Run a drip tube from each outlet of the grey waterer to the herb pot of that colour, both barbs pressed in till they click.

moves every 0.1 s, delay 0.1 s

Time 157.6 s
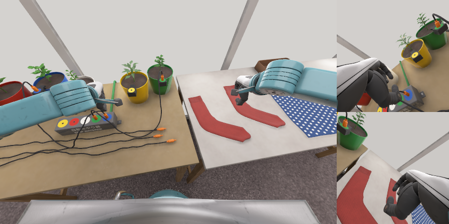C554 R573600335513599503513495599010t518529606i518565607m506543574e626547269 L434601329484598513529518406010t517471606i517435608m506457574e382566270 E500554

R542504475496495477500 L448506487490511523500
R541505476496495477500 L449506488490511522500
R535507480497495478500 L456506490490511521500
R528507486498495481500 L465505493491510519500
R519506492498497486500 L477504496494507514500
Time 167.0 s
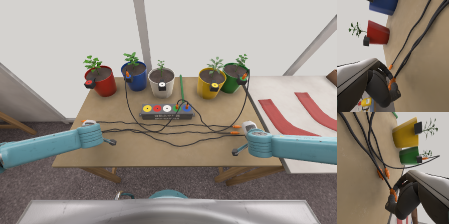C554 R598641315553585502503496600003t518534605i518559607m506545562e626562261 L408639313450585486530502405003t518466606i518441608m507455562e381576259 E500554

R477461511508507526500 L545470514510497475500t501491496i502510495e499495505
R474465513508507527500 L547477516510498475500t501489495i502511494e504501506
R473468514508507527500 L548481517510498475500t501488494i502513493e506505506
R471470515508507526500 L548485518510497475500t502486493i503514492e509508507
R470473515508507526500 L549488519510497475500i503514491
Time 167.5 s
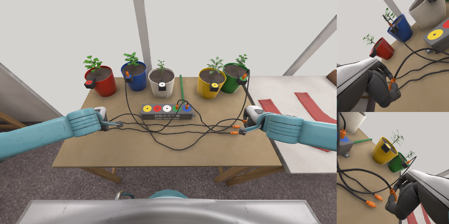C554 R583622322508599512520487597003t518534605i518559607m506545562e632553254 L434626322493600502536504407003t519466606i518441608m507454562e381574262 E500554

R469475516508507526500 L549490520511498475500
R469477516507507527500t501506498i502492496 L550493520511498475500
R467478517508507527500t501508497i502491495 L550497520511498474500
R467479518508508526500i502490495 L549500521511497474500e520522503
R470483517508508526500i501491495 L545503520511497475500
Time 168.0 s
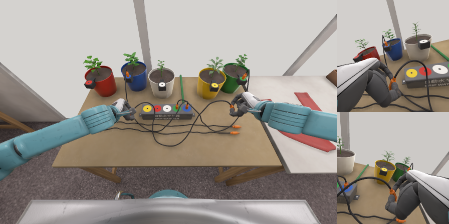C554 R564609331464589527539488591003t518534605i519559607m506545562e632552255 L463622333538590521542504409002t519466606i519442608m507454562e389583265 E500554

R474487516508507526500t501509496i501490494e495508508 L539506518511498475500
R479491513508506525500t501511495i502488493 L531508514511498476500
R483494510507506523500t501509496i502490494 L523510510510498478500
R489497507505505519500t500505498i501494496 L515510507507498483500
R494498506504504512500t501505498 L509508505505499489500
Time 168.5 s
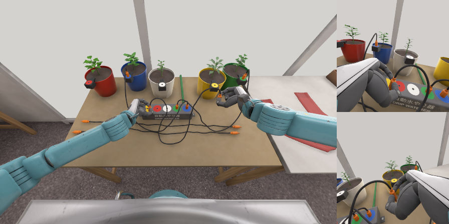C554 R551602339434561543553498585003t517534606i518559608m506545562e629558258 L481625342570561537547501412002t519466606i519442608m507454562e399596261 E500554

R496499503502502506500 L504504502503500494500
R498500501
L500500500
hold
hold
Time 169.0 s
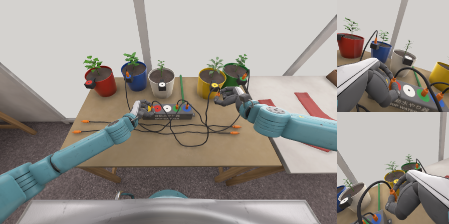C554 R550601340430555546555500583003t517534606i518559607m506545562e628561258 L483626343574554539547500412002t519466606i519442608m507454562e402599258 E500554

hold
hold
hold
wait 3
L504500503
L509500506
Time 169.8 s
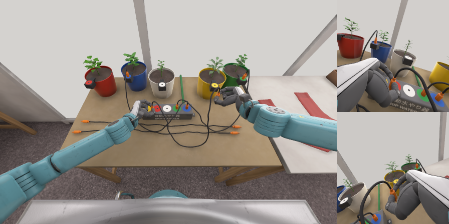C554 R550601340430555546555500583003t517534605i518559607m506545562e628561258 L483626343574554539547500412002t519466606i519442608m507454562e402599258 E500554

L517501510501499500500
L524501513502499499500e523508512
L527502514502500499500e526507513
L526503514502500500500t500486493e526506512
L522506511502500500500e523505509
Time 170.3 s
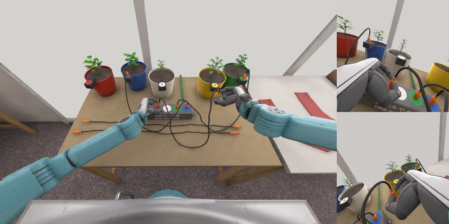C554 R550601340430555546556500583003t517534605i518559607m506545562e628560258 L493626348574553541547502412002t519466606i519442608m507454562e411602263 E500554

L517507509
L510506506
L504505503
L501503501
hold
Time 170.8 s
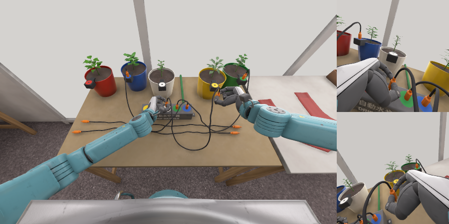C554 R550601340430555546555500583003t517534605i518559607m506545562e628560258 L501629352574552542547503412002t518465606i519441608m507454562e420604266 E500554

hold
hold
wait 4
L500501500498500498500t502486493i503515490
Rt500504499i501493496 L500502499496500496500t502485492i503516489
L499504500
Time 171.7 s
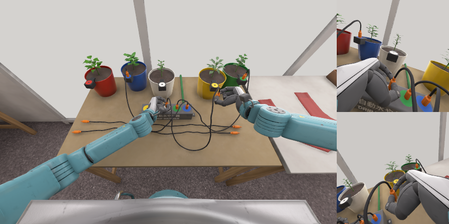C554 R550601340430555546555500583003t517534606i518559607m506545562e628560258 L501630352575551541547501412002t518466606i518442608m507454562e420604265 E500554

L500505500t502484492
L500506500
L500507499501499501500
L499509499502492502500
L499510498502486502500
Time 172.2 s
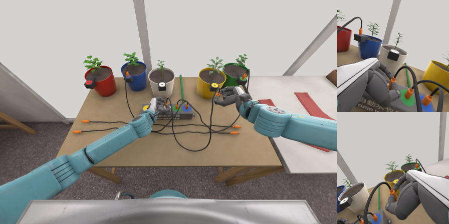C554 R550601340430555546555500583003t517534606i518559607m506545562e628560258 L501632353575551542549500413002t519465606i518441608m507454562e421604265 E500554

L499508498501489501500
hold
hold
hold
L500508499501492502500t500484491i504517488e513505495
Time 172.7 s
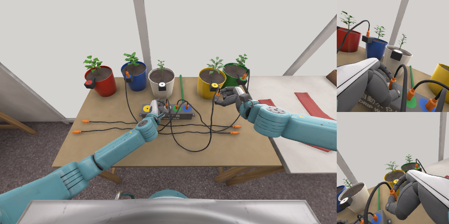C554 R550601340430555546555500583003t517534606i518559607m506545562e628561258 L500632353569550552559502419002t520465606i518441608m507454562e427608261 E500554

L500511498503486503500t500483491i504518487e523508491
L499512498503496503500e509504494
L499512499502510503500e487497501
L498512500500517503500e475492507
L498512500499519502500t499482489i503518489e474490510
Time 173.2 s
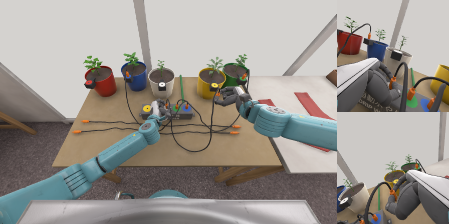C554 R550601340430555546555500583003t517534606i518559607m506545562e628561259 L501633353567550555559509420002t521465605i519442607m507454562e429609260 E500554

L499512499499519501500e474488512
L499511499499518500500
L498511499499512500500
hold
hold
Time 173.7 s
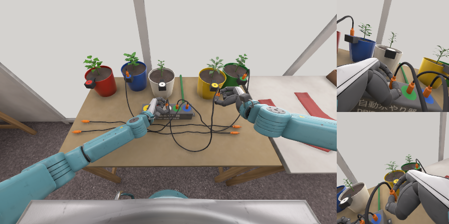C554 R550601340430555546555500583003t517534606i518559607m506545562e628560259 L501634353580550535535510407002t522465605i519442607m507454562e417603266 E500554

hold
L499511498499492501500
L499512498498484501500
L499513498498481501500
L499513498499480501500e531515482
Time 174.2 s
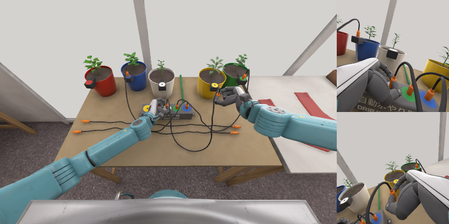C554 R550601340430555546555500583004t517534606i518559607m506545562e628560259 L501634353574550545547510412002t522465605i519441607m507454562e421606264 E500554

L499511498500480500500e532512484
L498510498500481500500e530509487
L498510499499488501500e520506492
hold
L497510500499498500500
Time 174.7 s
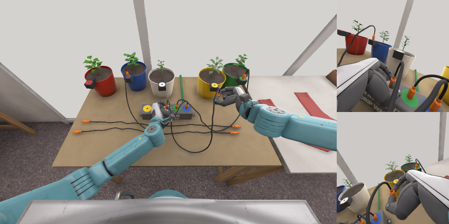C554 R550601340430555546555500583004t517534606i518559607m506545562e628561259 L500635353559550564569511428002t521465605i519441607m507454562e435611257 E500554

hold
hold
L497511500498507500500
L497512501497515500500
L497512501497518500500
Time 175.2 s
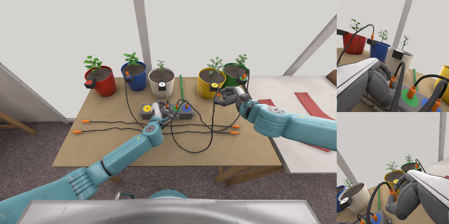C554 R550601340430555546555500583004t517534606i518559607m506545562e628561259 L501635353563549559564510424002t521465605i519442607m507454562e434611258 E500554

L497512501498518500500
L497512500499519501500
L497511500498517501500
L497508500496504499500e490493508
L498505499493491498500t499487493i502514492
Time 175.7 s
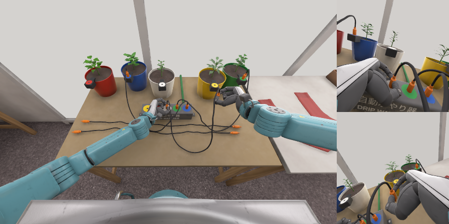C554 R550601340430555546555500583004t517534606i518559607m506545562e628560259 L501635353578550537538509408002t522465605i519442607m507454562e420605264 E500554

L498504499493490498500t499495498i500505498
L498503499495495498500t500500499i500500499
L498501500496499498500t501501500i501499500
L498499500497500498500t501502500i501499500
L495497499t500503501i500498500
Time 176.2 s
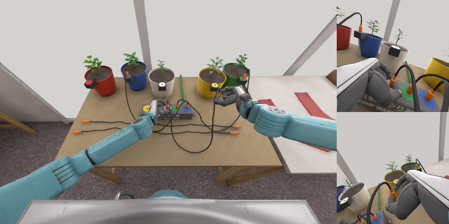C554 R550601340430555546555500583004t517534606i518559607m506545562e628560258 L501635352576551540547499412004t523467606i519440607m507454562e421605264 E500554

L491495496t499505501i499494500m500501502
L484493492t496508500i498493500m500502506
L478490488t496505500m500502507
L474489486m500501507
L474489486t498500500m500500506e471490490
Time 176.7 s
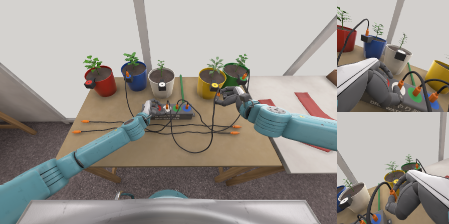C554 R550601340430555546555500583004t517534606i518559607m506545562e628560258 L493631348576551540547498412015t519475606i518433607m507457569e414604262 E500554

L478490488
L483492491
L489495494m500500501
L493497496
hold
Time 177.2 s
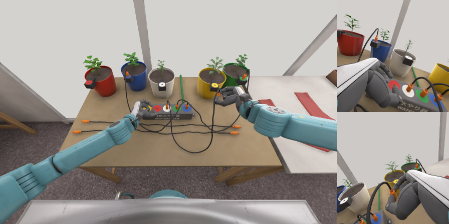C554 R550601340430555546555500583004t517534606i518559607m506545562e628560258 L484627343576551540547498412015t518475606i518432607m507457574e402600257 E500554

hold
hold
hold
R497500502 L500501506499499501500t500497500i500502500
R492500505501500500500 L499502514499497502500t500495500i500504500
R484500510 L498499526498495504500i500504500
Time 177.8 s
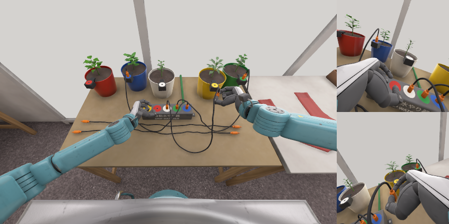C554 R549601341430555546555500583004t517534606i518559607m506545562e628561259 L483627345575552541548498412013t518473606i518433607m507457574e402599257 E500554

R476500514 L496495537496493506500t500497500i500504500e514492530
R469499518501500500500t502505499e479512529 L495487546496492507500t500498500i500504500e516486539
R466499520e475512532 L495480551496492507500t500498500i500504500
R465499520501500500500e472512531 L496476552496492507500t500498500i500505500
R464499520501500500500e470512528 L496475552496492506500t500497500i500505500
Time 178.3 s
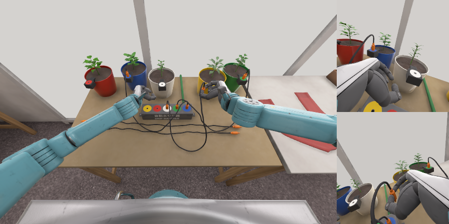C554 R534601349430554547555499583004t518533607i518559607m506545562e619566271 L481621367564562546559499420005t518468606i518440608m507457574e410594273 E500554

R464499520e468510527 L496479549496493506500t500497500i500505500
R465500521501500500500e468509525 L497485545496494506500t500497500i500505500
R465501521502500500500e467508523 L498494538498495504500t500497500i501505500
R465500521e466506521 L499501530499496503500t500497500i501504500
R465500520t501507497i502492495e465505519 L499506518t500497500
